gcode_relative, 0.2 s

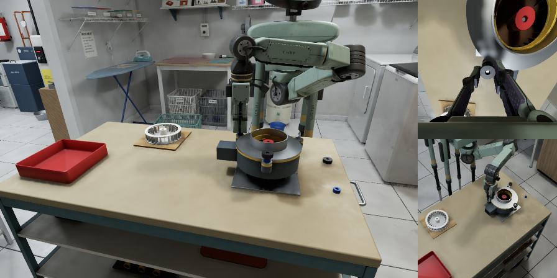R 644 -146 146, 0 0 -100, 100 10 0, 27. Base. Camera 1411 -34 456, -87 -25 -42, -27 96 -3

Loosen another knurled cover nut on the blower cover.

G91 G1 X0.0 Y0.0 Z0.0 A0.0 B0.0 C0.2 S17.4
